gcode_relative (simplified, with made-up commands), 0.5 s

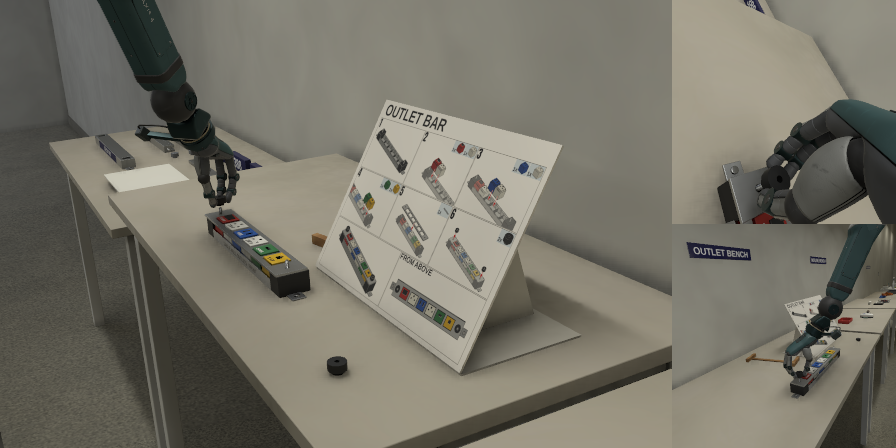R 649 -221 923, 0 0 -100, 93 -37 0, 18, tips 16 30 124, 24 63 125, 6 64 125. Base. Camera -746 -593 1343, 94 10 -32, 9 -99 -6

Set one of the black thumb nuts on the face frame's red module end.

G91 G1 X0.1 Y0.7 Z-6.1 A0.0 B0.0 C0.0 S2.9
M100 (thumb) 0.1 3.4 -0.9
M100 (index) -0.1 -2.3 -0.9
M100 (middle) 0.0 -1.9 -1.2
